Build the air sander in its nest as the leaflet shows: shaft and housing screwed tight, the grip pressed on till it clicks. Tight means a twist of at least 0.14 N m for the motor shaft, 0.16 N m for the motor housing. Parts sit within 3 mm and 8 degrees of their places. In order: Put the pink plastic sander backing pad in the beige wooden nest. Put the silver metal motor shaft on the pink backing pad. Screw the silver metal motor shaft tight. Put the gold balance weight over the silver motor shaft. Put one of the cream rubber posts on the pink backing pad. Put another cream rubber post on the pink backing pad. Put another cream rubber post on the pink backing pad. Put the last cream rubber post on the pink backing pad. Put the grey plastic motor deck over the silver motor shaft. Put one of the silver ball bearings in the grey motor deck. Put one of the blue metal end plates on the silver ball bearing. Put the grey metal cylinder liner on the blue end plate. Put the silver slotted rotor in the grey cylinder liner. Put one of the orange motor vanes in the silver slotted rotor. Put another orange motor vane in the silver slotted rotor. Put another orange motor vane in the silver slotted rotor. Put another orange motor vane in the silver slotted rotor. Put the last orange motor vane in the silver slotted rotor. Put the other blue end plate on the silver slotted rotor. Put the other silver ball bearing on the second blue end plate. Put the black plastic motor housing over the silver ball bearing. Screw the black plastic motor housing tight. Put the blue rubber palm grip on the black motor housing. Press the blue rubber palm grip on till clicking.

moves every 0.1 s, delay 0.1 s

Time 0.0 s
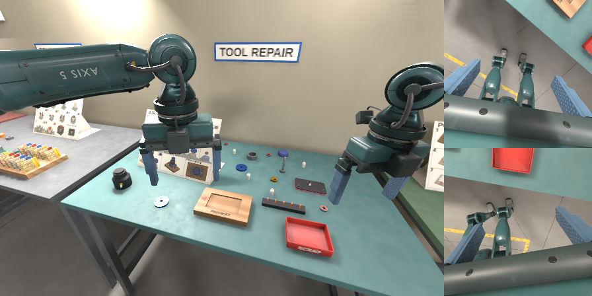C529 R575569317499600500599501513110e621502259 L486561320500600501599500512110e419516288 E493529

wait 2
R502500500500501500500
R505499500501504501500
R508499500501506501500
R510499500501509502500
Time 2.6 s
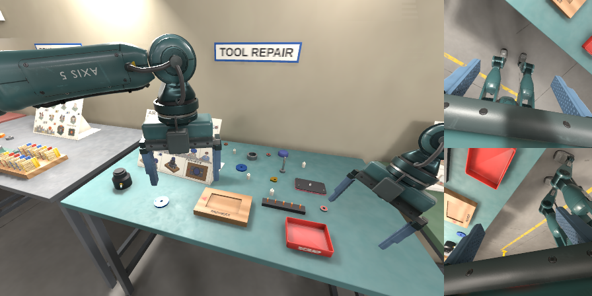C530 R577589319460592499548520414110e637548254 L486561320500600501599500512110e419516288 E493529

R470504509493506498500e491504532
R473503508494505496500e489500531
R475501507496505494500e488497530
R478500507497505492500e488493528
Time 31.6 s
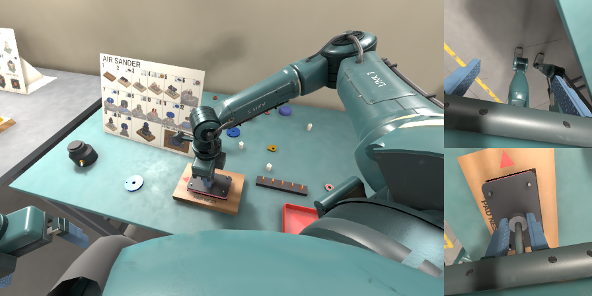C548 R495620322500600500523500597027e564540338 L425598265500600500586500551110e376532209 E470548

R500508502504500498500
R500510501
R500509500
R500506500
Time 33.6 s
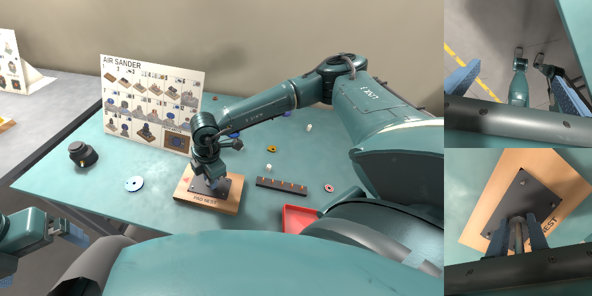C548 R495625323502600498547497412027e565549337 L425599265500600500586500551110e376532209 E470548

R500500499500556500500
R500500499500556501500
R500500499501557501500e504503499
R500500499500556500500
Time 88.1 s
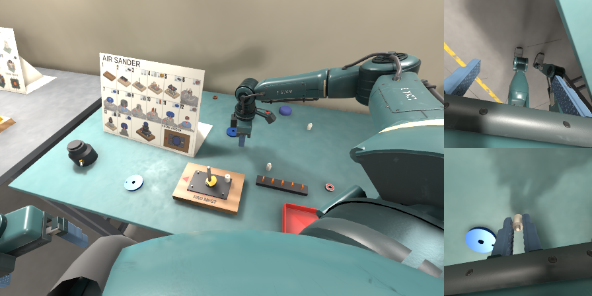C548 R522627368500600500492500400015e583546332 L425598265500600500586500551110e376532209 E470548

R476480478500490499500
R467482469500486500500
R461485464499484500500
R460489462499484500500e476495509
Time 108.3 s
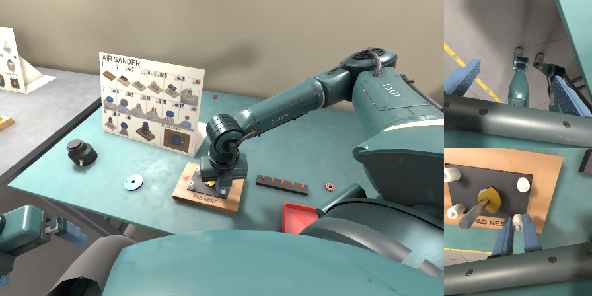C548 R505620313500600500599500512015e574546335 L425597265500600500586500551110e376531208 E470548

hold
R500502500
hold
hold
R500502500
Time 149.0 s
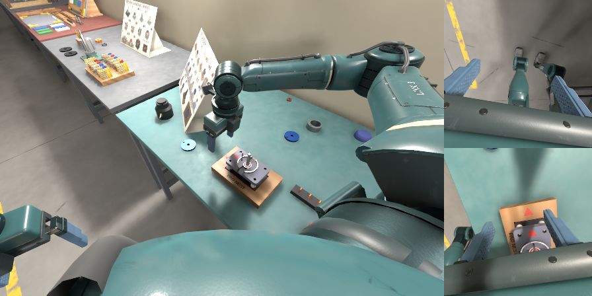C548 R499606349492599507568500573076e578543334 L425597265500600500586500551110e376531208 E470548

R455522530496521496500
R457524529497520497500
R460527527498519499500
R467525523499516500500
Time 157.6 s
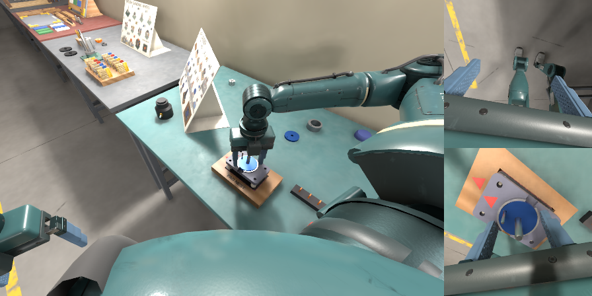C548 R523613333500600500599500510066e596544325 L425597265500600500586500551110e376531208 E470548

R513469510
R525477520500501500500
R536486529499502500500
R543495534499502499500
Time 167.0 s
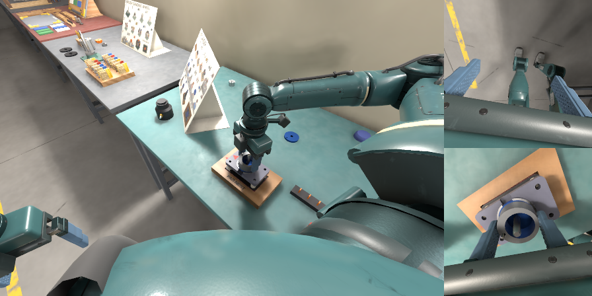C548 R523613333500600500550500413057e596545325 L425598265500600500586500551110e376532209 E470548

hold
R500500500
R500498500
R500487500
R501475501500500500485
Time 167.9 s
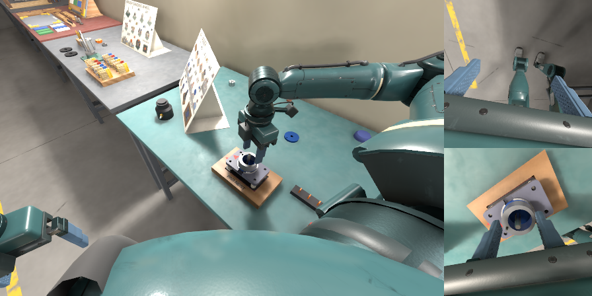C548 R526604335500600500545500411052e601542322 L425598265500600500586500551110e376532209 E470548

R549499518500521500500
R551501519500522499500
R551502519500522499500
R551502520500522499500
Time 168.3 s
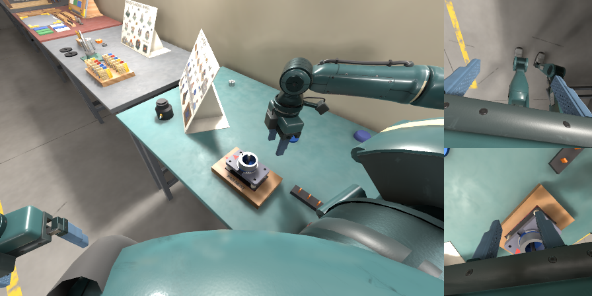C548 R545603343500600500517500401052e613541309 L425598265500600500586500551110e376532209 E470548

R551503519501522500500e516499474
R552504519501523500500e513501477
R552505519500523499500e510502481 Le500502501
R551505520500522499500
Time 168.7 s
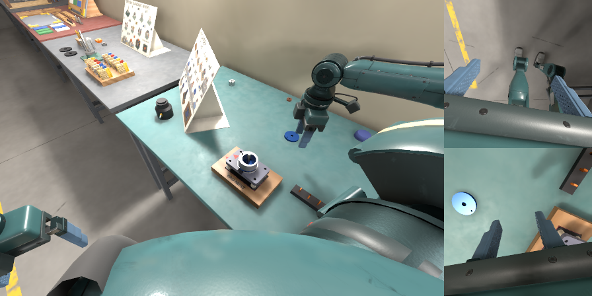C548 R567604351499600500485500401052e620539298 L425597265500600500586500551110e376531208 E470548

R551505520500522499500
R551507519500522499500
R551506519501522500500
R551507519501522500500
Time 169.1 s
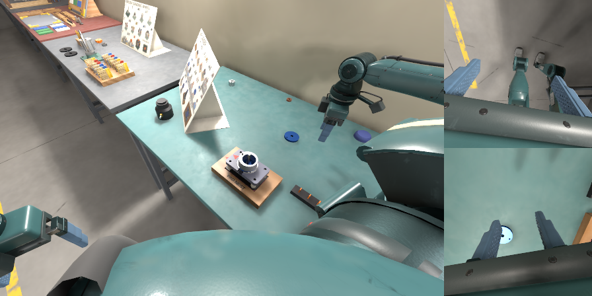C548 R588607360500600499454499411052e622540294 L425598265500600500586500551110e376532208 E470548

R551508519501522499500
R549509519500522499500
R547510519500521499500
R543511517500519500500
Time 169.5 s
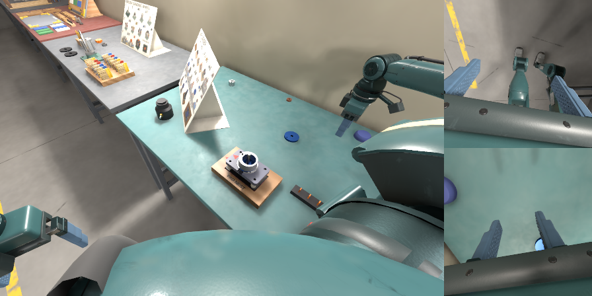C548 R609610368500600500428500430052e622540295 L425598265500600500586500551110e376532208 E470548

R533512513500514499500
R522512509501509499500
R510507505501505499500
hold
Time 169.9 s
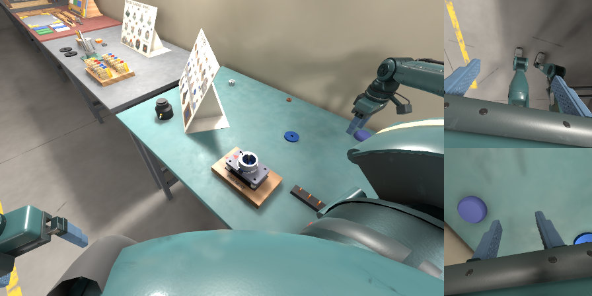C548 R624615374500600500415500447052e618541301 L425598265500600500586500551110e376532208 E470548

R500500500500500500500
hold
hold
hold
hold
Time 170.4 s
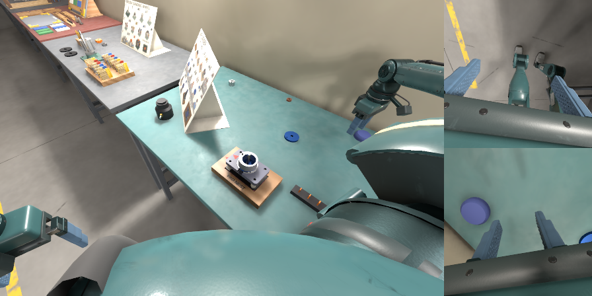C548 R625615374500600500414500449052e618541302 L425598265500600500586500551110e376532208 E470548

B504501502
B515504507
B530508515
B543512522
B553515528
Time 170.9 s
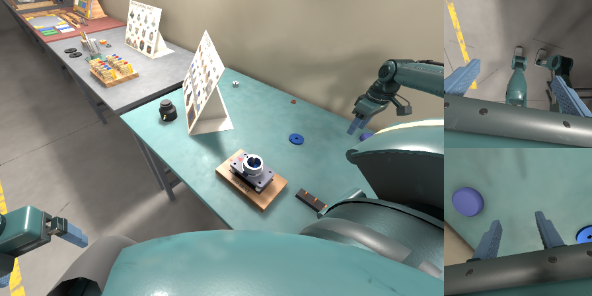C548 R624615375500600500414500449052e617541302 L425597265499600501586500551110e375532209 E470548

B557516529
B556516528
B549514525
B537510520
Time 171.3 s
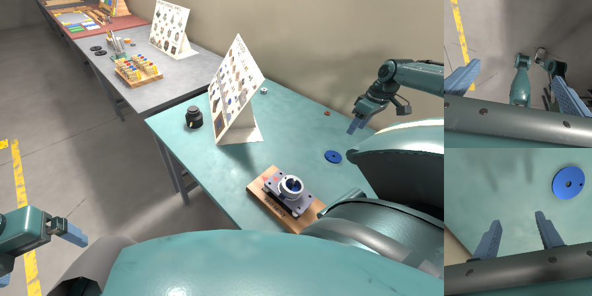C548 R625615374500600500414500449052e618541301 L425598264500600500586500551110e376532208 E470548

B522506512
B510502505
B511499506
B525498512
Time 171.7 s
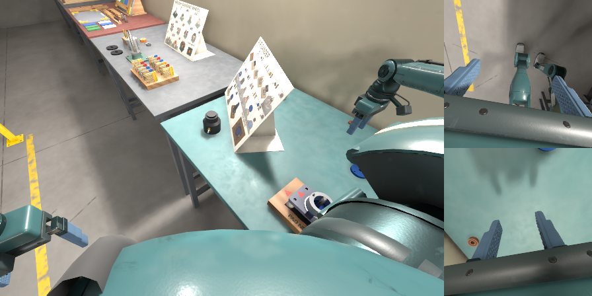C548 R625615374500600500414500449052e618541302 L425598265500600500586500551110e377532208 E470548

B542497520
B554497525
R498501502 B559497528
B559498528
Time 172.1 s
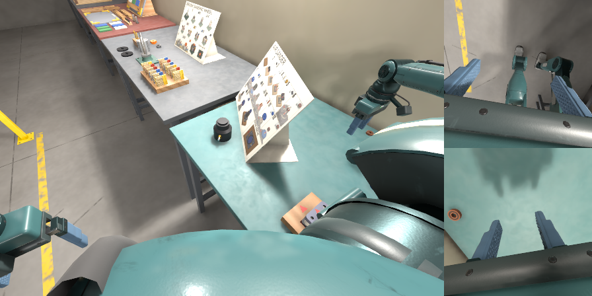C548 R625615374500600500414500449052e618541301 L425598265500600500586500551110e376532208 E470548

B553498526
B543498521
B528498514
B512499505
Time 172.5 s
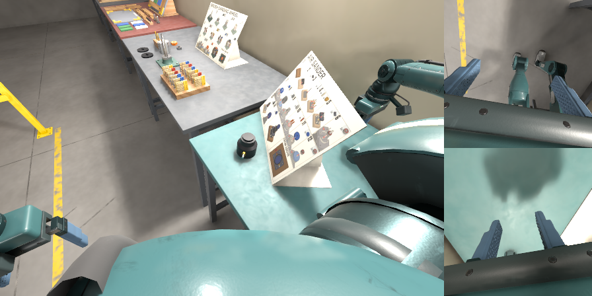C549 R625615374500600500414500449052e619541301 L425598264500600500586500551110e377532208 E470548

hold
hold
hold
hold
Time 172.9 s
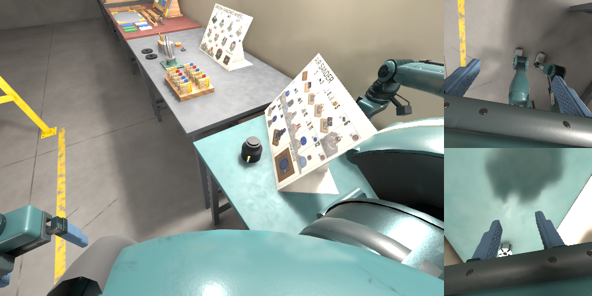C548 R625615374500600500414500449052e618541302 L425598265500600500586500551110e376532209 E470548

hold
hold
R499500510501503501500
R498500521504506502500
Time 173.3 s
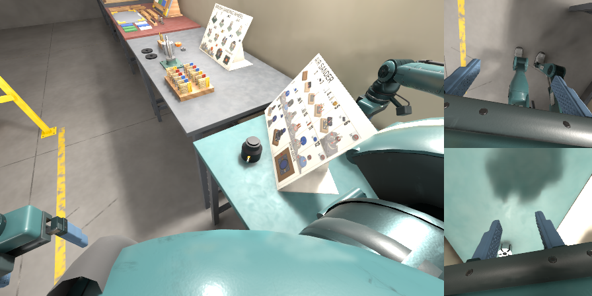C548 R625615374500600500414500449052e618541302 L425598265500600500586500551110e376532209 E470548

R497501533509509504500
R497502540514511506500
R497503542518511507500
R496504540520510508500
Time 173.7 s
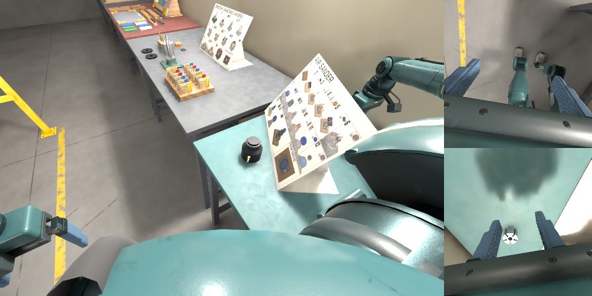C548 R623615386495599512409500459052e614542308 L425598265500600500586500551110e376532208 E470548

R497504535521509507500
R498505530520508506500
R499507521515506504500
R499508514511504503500
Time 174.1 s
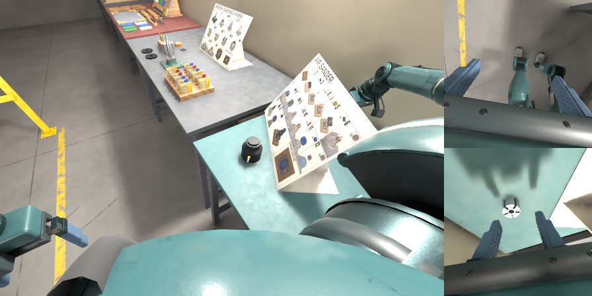C548 R622617401488591539404500472052e613544310 L425598265500600500586500551110e376532208 E470548

R499506507
hold
hold
hold
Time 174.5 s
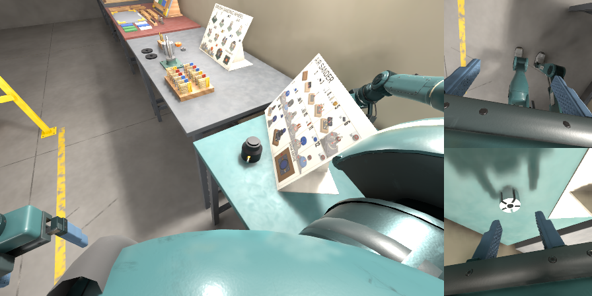C548 R622619405487587548403500475052e612545310 L425598265500600500586500551110e376532208 E470548

hold
hold
hold
R501500499
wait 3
R503509503500506500500
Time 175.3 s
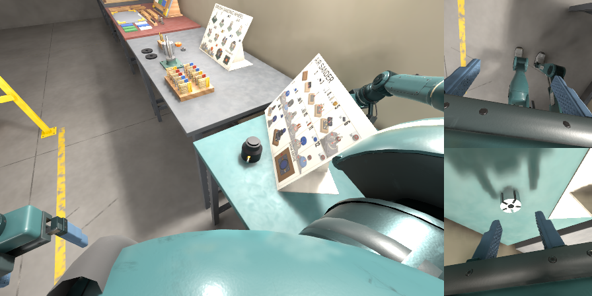C548 R622619405487587548403500475052e612545310 L425598265500600500586500551110e376532208 E470548

R506517505500511500500
R505520505500508500500
R503516502
R501510500500501499500
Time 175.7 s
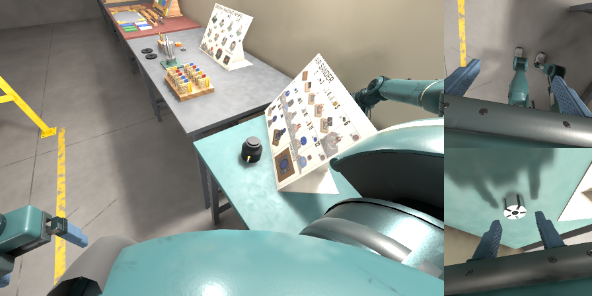C548 R624624406492587549401499484052e610547312 L425598265500600500586500551110e376532208 E470548

hold
R499500500
R499500500500500500460
R500500500500500500460
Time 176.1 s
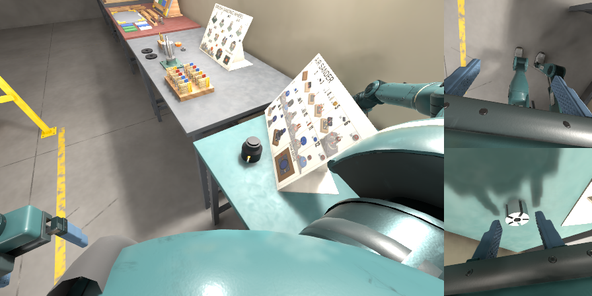C548 R624627406493587549401500486052e609548313 L425598265500600500586500551110e376532208 E470548

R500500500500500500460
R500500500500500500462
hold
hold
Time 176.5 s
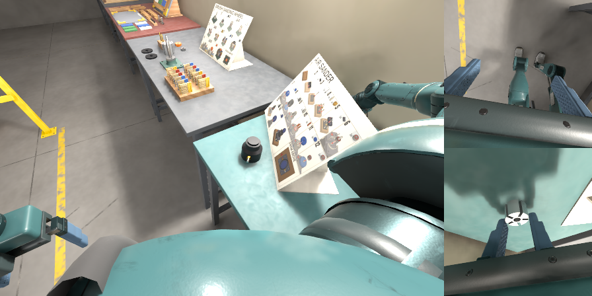C548 R624627406493587549401500486033e609548313 L425598265500600500586500551110e376532208 E470548

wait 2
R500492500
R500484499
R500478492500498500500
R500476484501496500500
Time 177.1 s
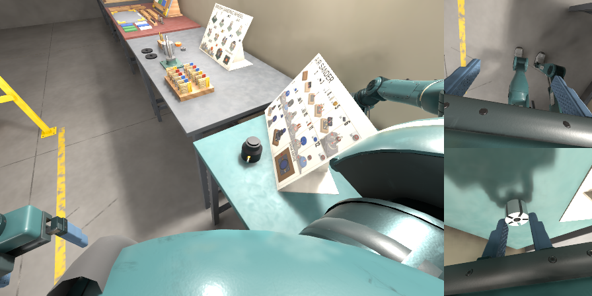C548 R624623406493587549401500486033e610546312 L425598265500600500586500551110e376532208 E470548

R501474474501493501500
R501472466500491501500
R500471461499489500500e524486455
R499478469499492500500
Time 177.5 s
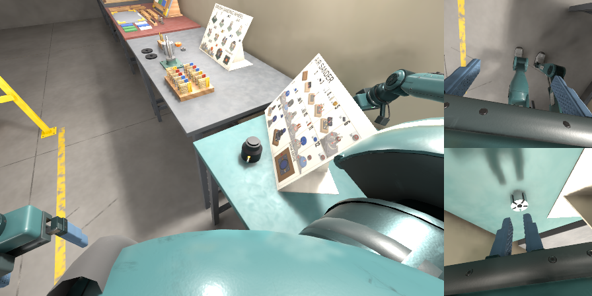C548 R624612394488586549403500476013e619540299 L425598265500600500586500551110e376532208 E470548

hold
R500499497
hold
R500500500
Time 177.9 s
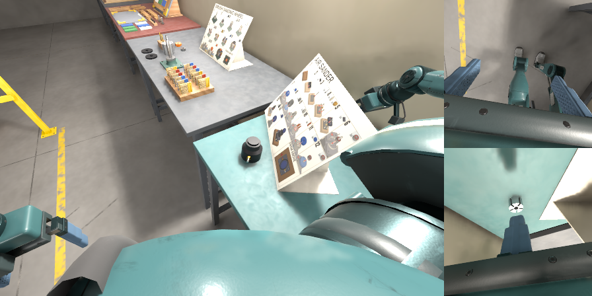C548 R624608388485587548404500471000e624538290 L425598265500600500586500551110e376532208 E470548

R500500501500500500540
R498505509500502500540
R497511518500503500540
R495518528500505500540
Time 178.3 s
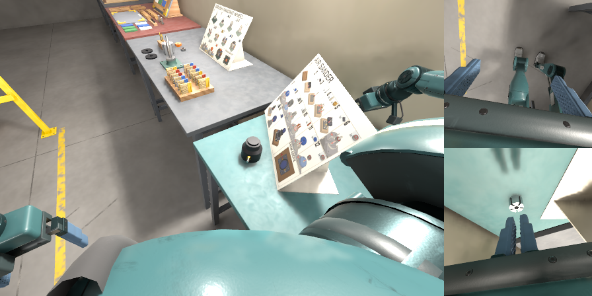C548 R624609391486587548404500472013e623538292 L425598265500600500586500551110e376532209 E470548

R495523534500506500535
R495523530500506500500
R497518521501504499500
R499510510501502499500
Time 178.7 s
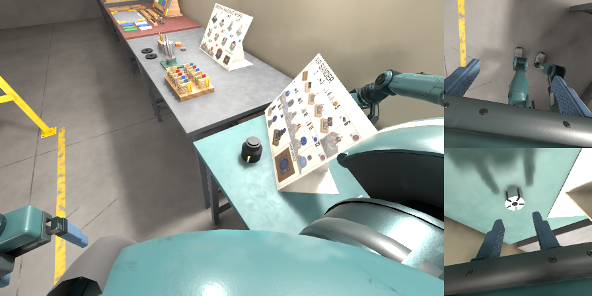C548 R622618403489587548402499479049e616542305 L425598264500600500586500551110e376532208 E470548

hold
hold
R500500500
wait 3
R500501501
hold
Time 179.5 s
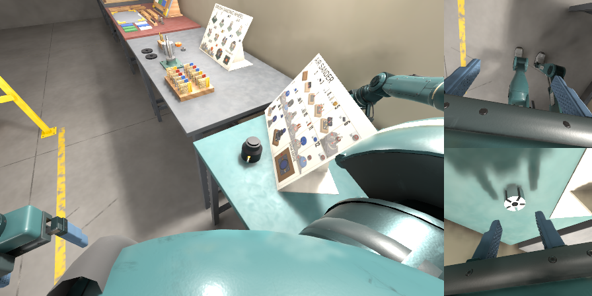C548 R621620404490586549402500480052e613544309 L425598265500600500586500551110e376532208 E470548

hold
hold
R500508499500501500500
R501517498
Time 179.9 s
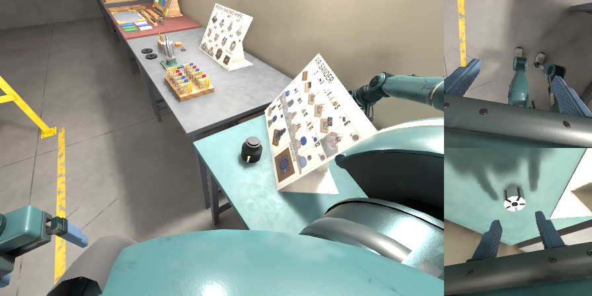C548 R621620405490586549402500480052e613544309 L425598265500600500586500551110e376532209 E470548

R501520498
R501516499
R500509500
hold
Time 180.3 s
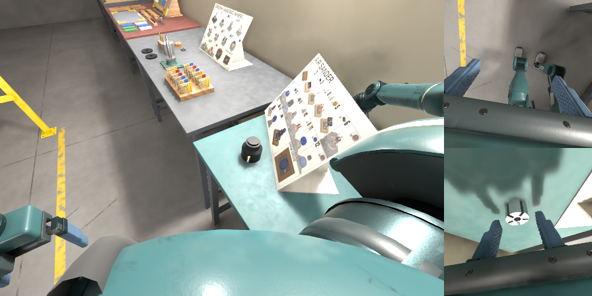C548 R622627404491586549402500481052e611546311 L425598265500600500586500551110e376532208 E470548

hold
R500500500500500500460
R500500500500500500460
R500500500500500500460
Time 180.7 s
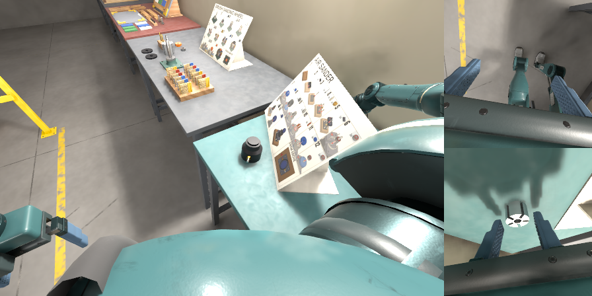C548 R622628404491586549402500481042e611547311 L425598265500600500586500551110e376532208 E470548

R500500500500500500462
hold
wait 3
R499492500
R499484500
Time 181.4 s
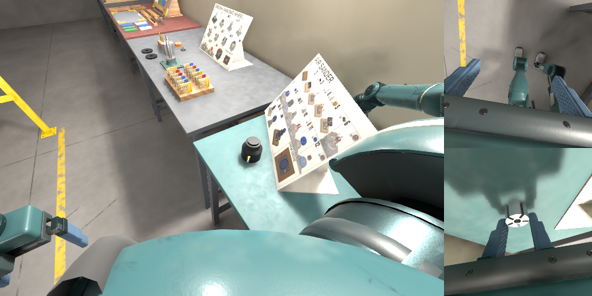C548 R622628404491586549402500481033e611547311 L425598265500600500586500551110e376532208 E470548

R500477500
R501476500
R500479501
R500484500
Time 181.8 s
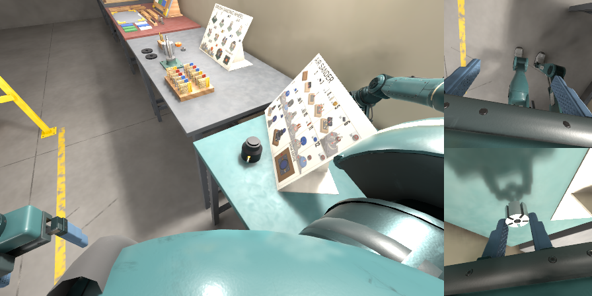C548 R622620404491586549402500481033e614544308 L425598265500600500586500551110e376532208 E470548

R500491500
hold
hold
hold
